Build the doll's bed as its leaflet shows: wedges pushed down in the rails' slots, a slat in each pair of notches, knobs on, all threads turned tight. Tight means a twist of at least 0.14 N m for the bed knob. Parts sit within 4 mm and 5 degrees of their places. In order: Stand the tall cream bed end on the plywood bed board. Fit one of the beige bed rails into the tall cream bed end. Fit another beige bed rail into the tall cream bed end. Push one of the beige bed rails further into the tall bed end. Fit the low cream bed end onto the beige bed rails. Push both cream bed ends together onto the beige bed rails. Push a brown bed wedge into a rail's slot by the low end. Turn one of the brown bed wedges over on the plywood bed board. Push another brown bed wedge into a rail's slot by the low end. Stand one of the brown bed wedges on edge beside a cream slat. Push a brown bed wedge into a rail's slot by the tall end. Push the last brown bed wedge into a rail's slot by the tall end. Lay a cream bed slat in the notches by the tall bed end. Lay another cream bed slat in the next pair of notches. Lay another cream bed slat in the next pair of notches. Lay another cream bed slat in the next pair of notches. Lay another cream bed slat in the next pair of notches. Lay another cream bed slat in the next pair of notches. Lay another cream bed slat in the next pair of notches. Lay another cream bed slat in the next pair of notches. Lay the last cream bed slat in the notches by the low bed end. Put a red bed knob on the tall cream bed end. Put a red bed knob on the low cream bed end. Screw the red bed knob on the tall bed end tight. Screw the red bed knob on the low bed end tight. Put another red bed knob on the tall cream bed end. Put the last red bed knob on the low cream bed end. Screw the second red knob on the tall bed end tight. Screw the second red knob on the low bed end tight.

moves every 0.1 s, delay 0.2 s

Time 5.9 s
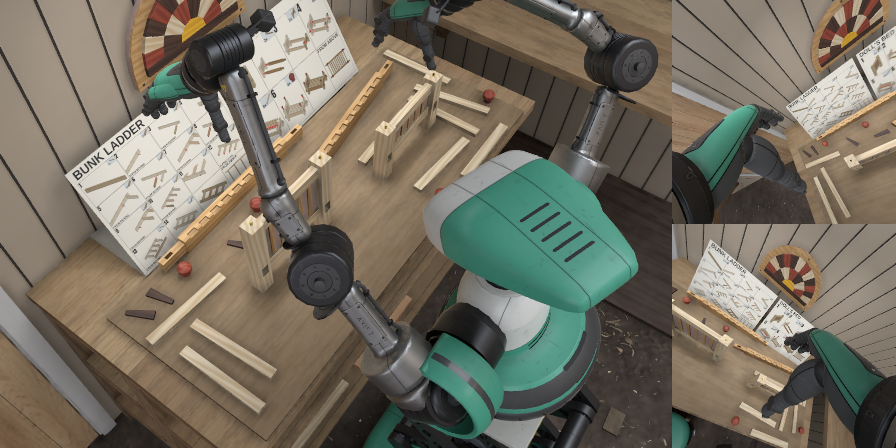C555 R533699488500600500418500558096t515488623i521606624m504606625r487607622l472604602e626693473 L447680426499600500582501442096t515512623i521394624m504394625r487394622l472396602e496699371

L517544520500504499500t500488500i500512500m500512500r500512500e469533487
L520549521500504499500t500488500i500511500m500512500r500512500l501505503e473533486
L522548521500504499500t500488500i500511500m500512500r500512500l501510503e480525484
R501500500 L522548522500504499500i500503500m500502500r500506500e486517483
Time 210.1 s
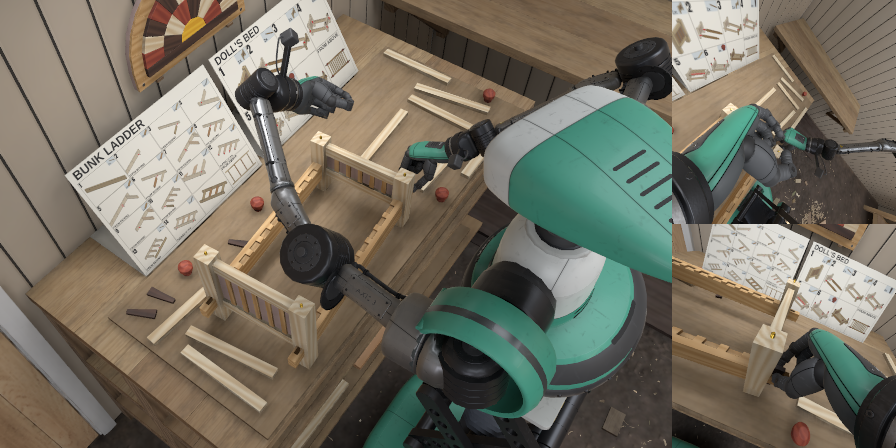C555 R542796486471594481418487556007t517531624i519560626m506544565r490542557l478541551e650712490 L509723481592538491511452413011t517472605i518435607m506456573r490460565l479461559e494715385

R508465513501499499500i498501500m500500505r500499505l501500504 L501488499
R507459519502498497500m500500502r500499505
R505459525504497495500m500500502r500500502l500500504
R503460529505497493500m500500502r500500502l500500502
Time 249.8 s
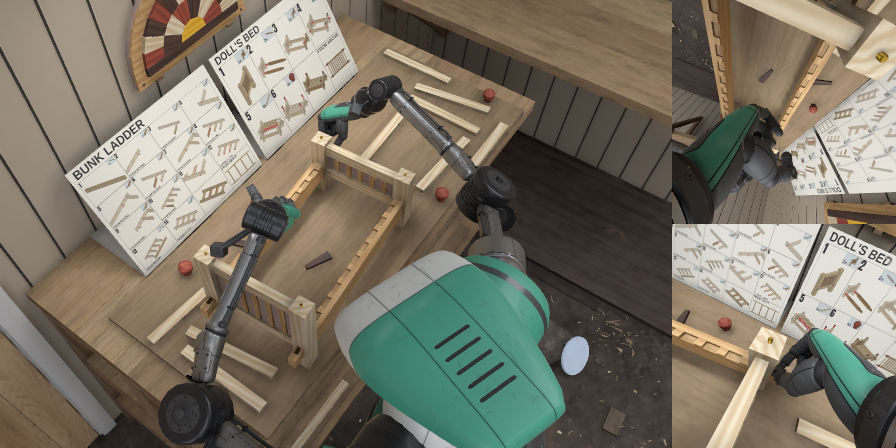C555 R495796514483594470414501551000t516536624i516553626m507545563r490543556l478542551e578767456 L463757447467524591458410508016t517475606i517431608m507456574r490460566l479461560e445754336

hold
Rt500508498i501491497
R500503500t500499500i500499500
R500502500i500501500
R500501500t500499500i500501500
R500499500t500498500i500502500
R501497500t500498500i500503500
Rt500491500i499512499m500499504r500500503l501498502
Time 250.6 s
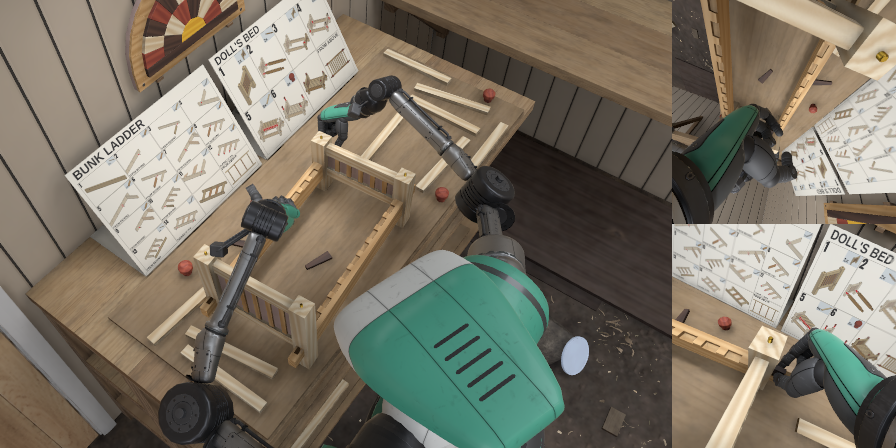C555 R495796514484594470414502551001t516534624i516555626m507545563r490543556l478542551e578767456 L463758447467524591458410508016t517475606i517431608m507456574r490460566l479461560e445755336

R501495501t500493500i499510499r500499504l500499503
R502486504t500496500m500499508r500498507l501498506
R504476507l500500504
R505473508r500501504l500500502
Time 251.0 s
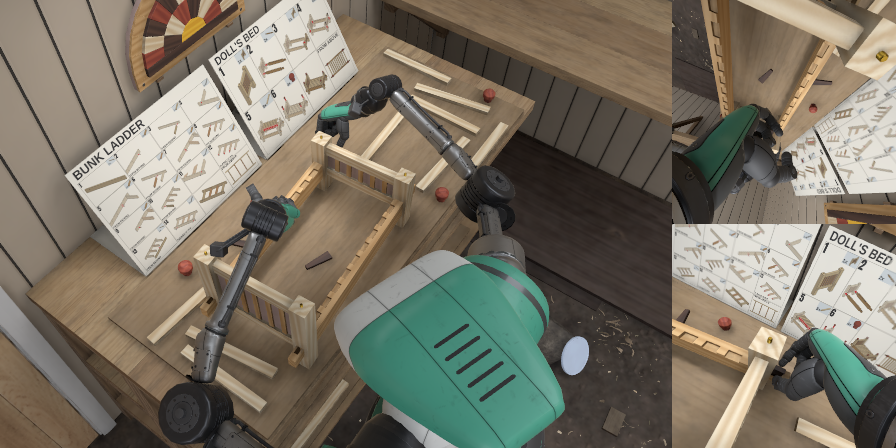C555 R495795514484594470414502551011t515527624i516564625m507544566r490542558l478541553e578766456 L463757447467524591458410508016t517475606i517431608m507456574r490460566l479461560e445755336

R504477507m500500502r500500502l500500502
R502487504m500500502r500500502
Rm500500502
R500499500m500500502l501500501
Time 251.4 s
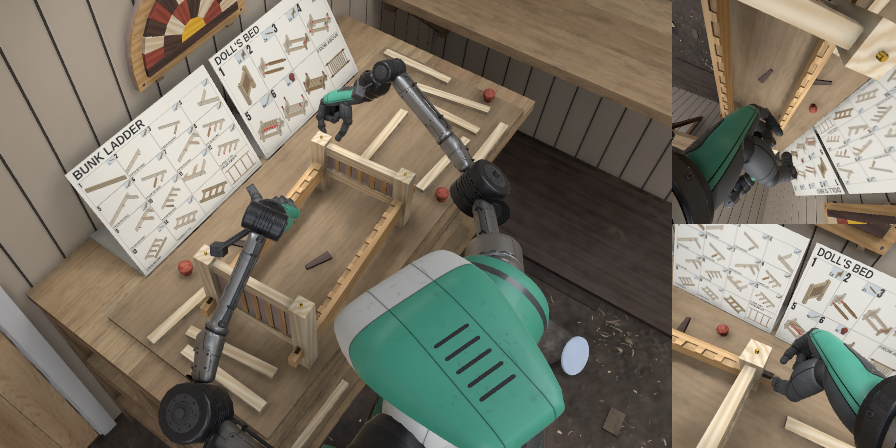C555 R497785518484594470414502551013t515527624i515567625m507543571r490542564l478540557e574762457 L463757447467524591458410508016t517475606i517431608m507456574r490460566l479461560e445754336

Rr500499501
hold
Rl500499501
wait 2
Rt499499501i499502501
Rt499491502i499511502
Rt499477502i499523502
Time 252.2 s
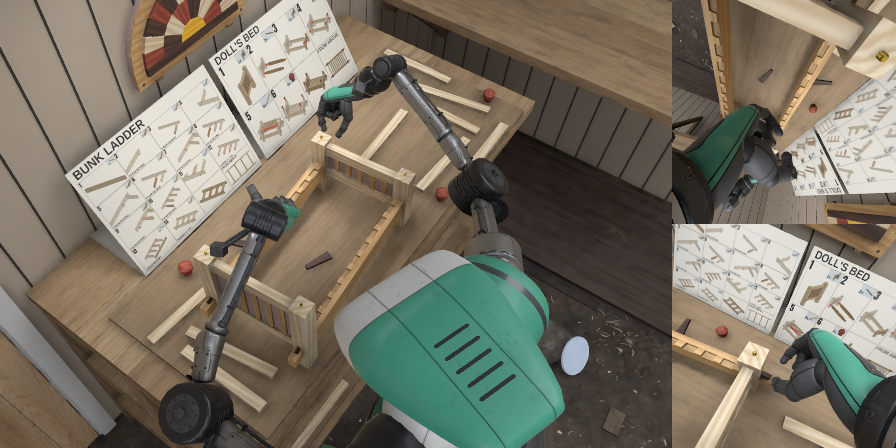C555 R497784518484594470414502551013t515527624i515567625m507543574r490540566l478539559e573762457 L463757447467524591458410508016t517475606i517431608m507456574r490460566l479461560e445755336

Rt500468499i500533498
Rt501469497i501527497
Ri501517497
hold
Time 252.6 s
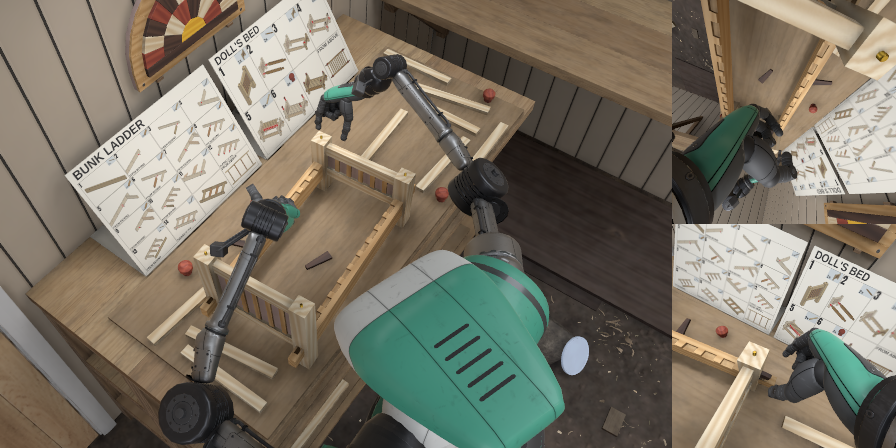C555 R497784518484594470414502551044t514507626i514589627m507543574r490540566l478539559e573762457 L463757447467524591458410508016t517475606i517431608m507456574r490460566l479461560e445755336

hold
hold
R494488494502493501500t500510501i500495501 L500488500
R486476488505485502500t500515501i500489501 L500478500
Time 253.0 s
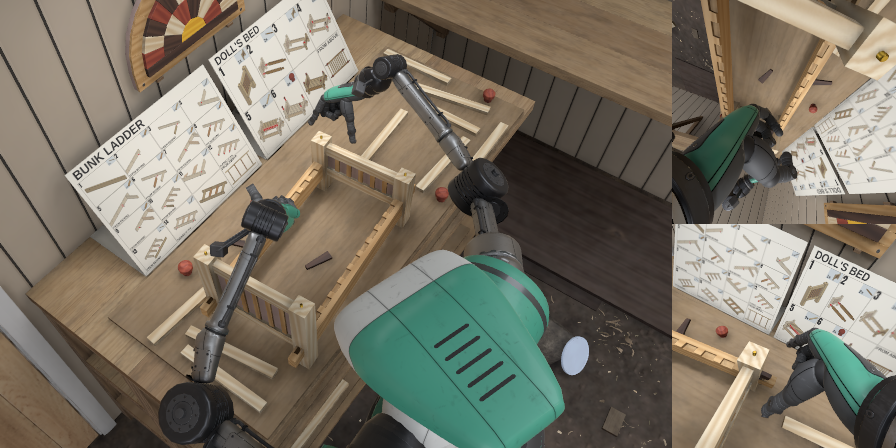C555 R497784518484594470414502551071t515488623i515604624m507543574r490540566l478539559e573762457 L463757447467524591458410508016t517475606i517431608m507456574r490460566l479461560e445755336

R480467483508480503500t500515499i500488501 L500475499
R478463480510477503500t500511494i500492499 L500480499
R478464479510475503500t500511488i500491491 L500488499
R478468480510475503500t500511485i500489485
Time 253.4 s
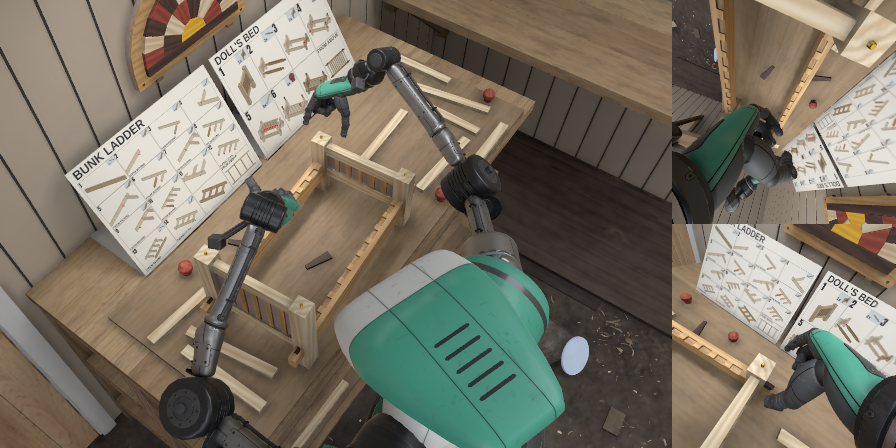C555 R492776514487595474406496534052t515501624i515593626m507543574r490540566l478539559e568759457 L463750447467524591458410508016t517475606i517431608m507456574r490460566l479461560e446751337

R478477481510476504500t501510487i501489483 L500499500
R479485481510476504500t501512493i501491489
R480496481510475503500t501510497i501490496
R480505481510475503500t500505499
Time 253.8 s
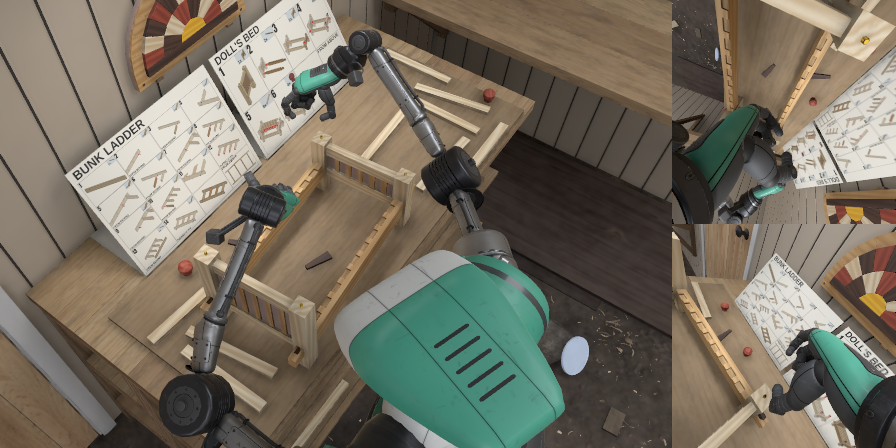C555 R483762506489598484401489497031t516515609i516579612m507543574r490540566l478539559e557752457 L463747447467524591458410508016t517475606i517431608m507456574r490460566l479461560e446749337

R481517482509475503500
R482526483509475503500t500499500i501495500 L500500500
R483534483510475504500
R483539484510476504500
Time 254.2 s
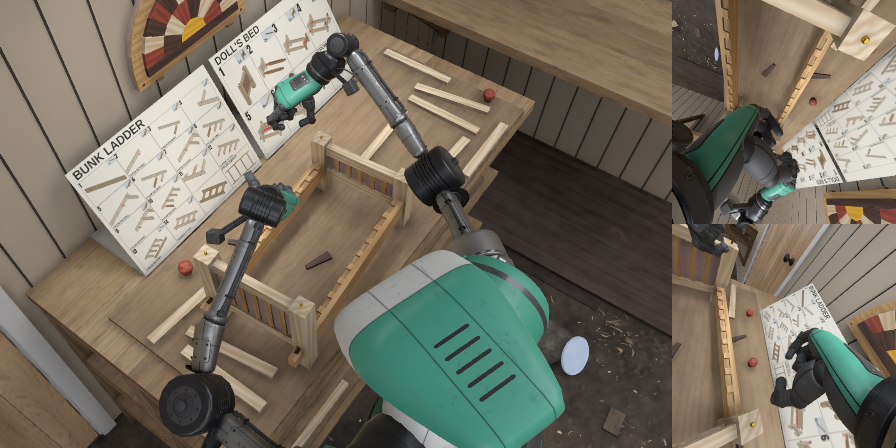C555 R474764498489599495410487459018t517524606i517570608m507543574r490540566l478539559e549751455 L463747447467524591458410508016t517475606i517431608m507456574r490460566l479461560e446749337

R484540484510477503500t501504500e491513496
R485539485509477503500t500502500
R487535487508479503500t500503499i500497499r500500499
R488531488507482503500t500501500i499500500r501500500
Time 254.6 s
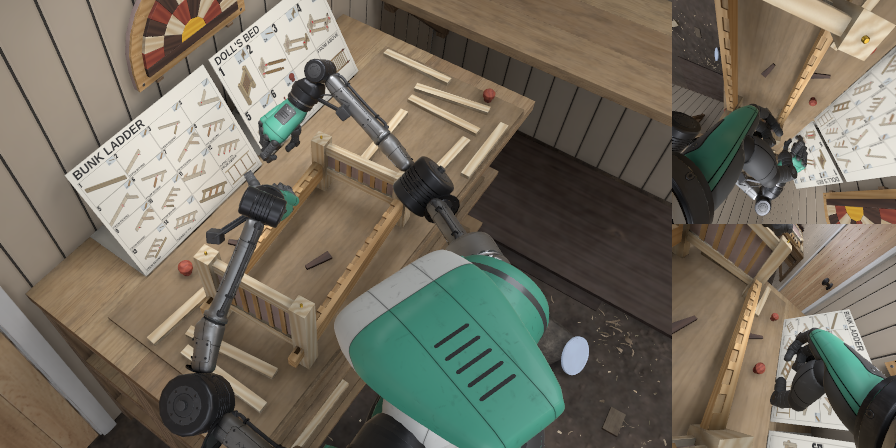C555 R466780491484599504431492428016t517524606i518566608m507543574r490540566l478539559e544757453 L463747447467524591458410508016t517475606i517431608m507456574r490460566l479461560e446749337

R490524491506486502500t500502499i500499499
R493519493504489501500t501501500i500502500r500500501
R497510495503494501500t500501500
R499503498501498501500t500500501
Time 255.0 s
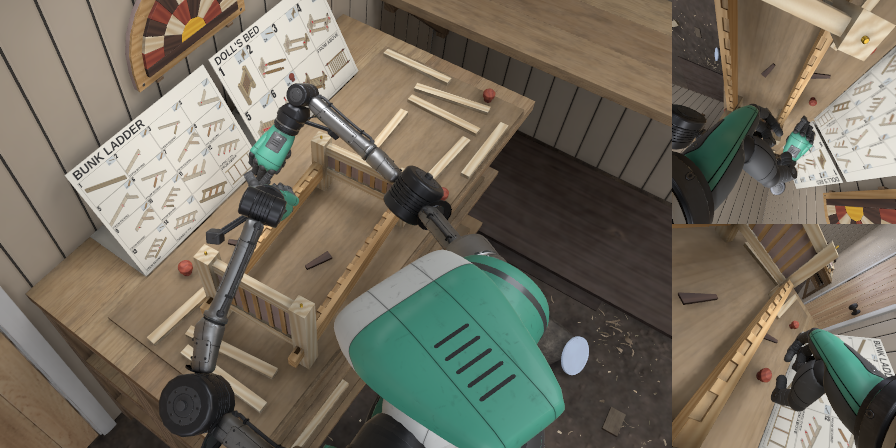C555 R461794487478597510453498412013t517527606i517565607m507543574r491540566l478539559e539760450 L463748447467524591458410508016t517475606i517431608m507456574r490460566l479461560e446749337

hold
hold
hold
B500500501
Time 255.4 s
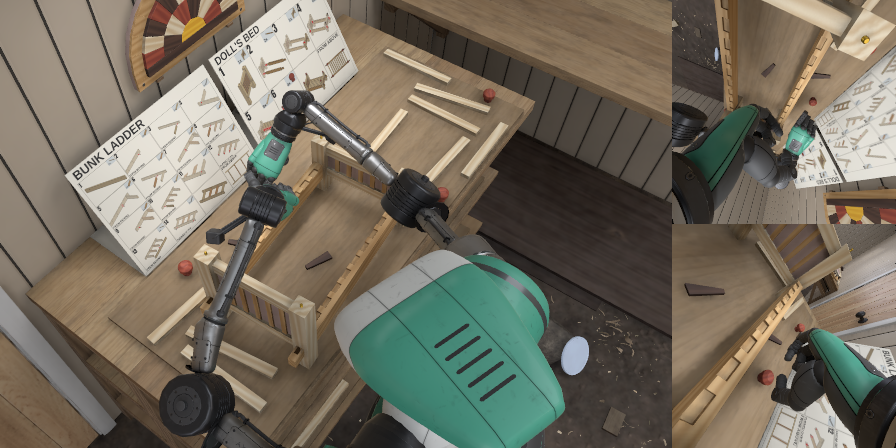C555 R460797485476597510458499409012t517527606i518566607m507543574r490540566l478539559e538761449 L463747447467524591458410508016t517475606i517431608m507456574r490460566l479461560e446749337

B497497510
B491492527
B485486545
R503498499 B482483556
B481481560
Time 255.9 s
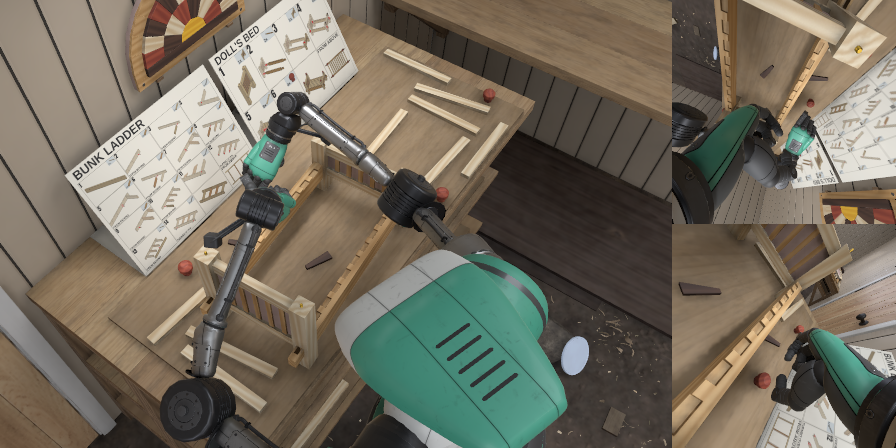C555 R456797483476597509462499408012t517527607i518566607m507543574r490540566l478539559e536761449 L460748444463524590457410507016t517475606i517431608m507456574r490460566l479461560e448749334

B482483557
B485486547
B491491531
hold
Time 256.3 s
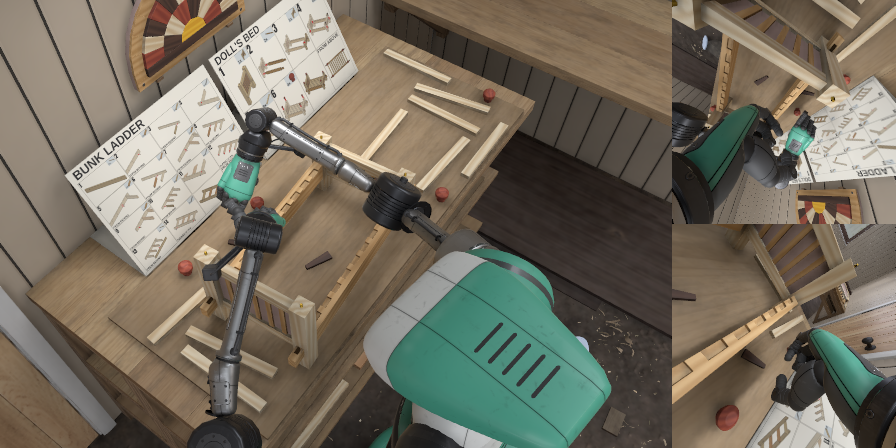C555 R443796466474596505478499402012t517527607i518566607m507543574r490540566l478539559e527761447 L454747429449524582457410499016t517475606i517431608m507456574r490460566l479461560e460749319

hold
hold
hold
hold
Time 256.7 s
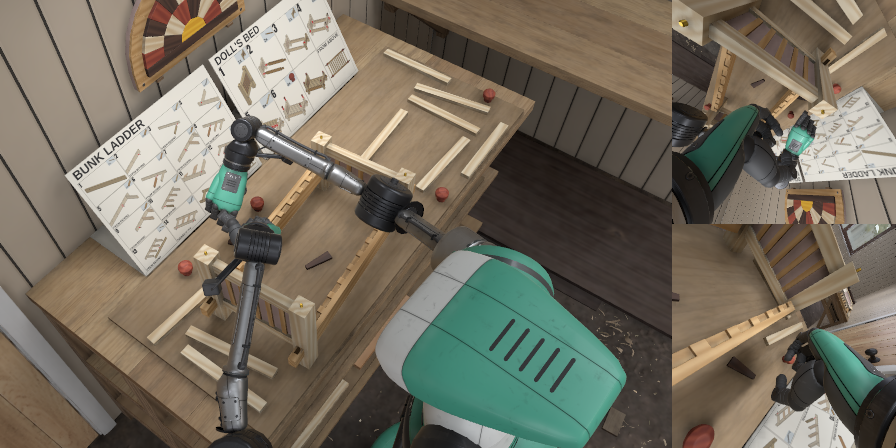C555 R439796461474597504483499401012t517527607i518566607m507543574r490540566l478539559e524761446 L452747424444524580457410497016t517475606i517431608m507456574r490460566l479461560e464749314

hold
hold
hold
R500510500
